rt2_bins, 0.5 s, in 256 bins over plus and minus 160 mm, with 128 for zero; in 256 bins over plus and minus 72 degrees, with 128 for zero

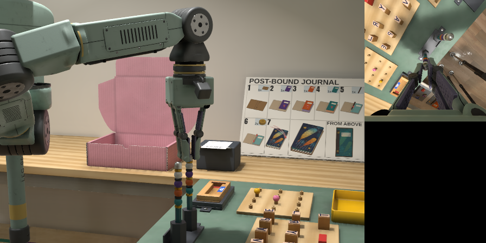R 628 -30 168, 0 0 -100, -81 -59 0, 12. Camera 898 -979 369, -28 95 -14, 96 29 0

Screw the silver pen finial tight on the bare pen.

0 127 128 130 128 129 128 209
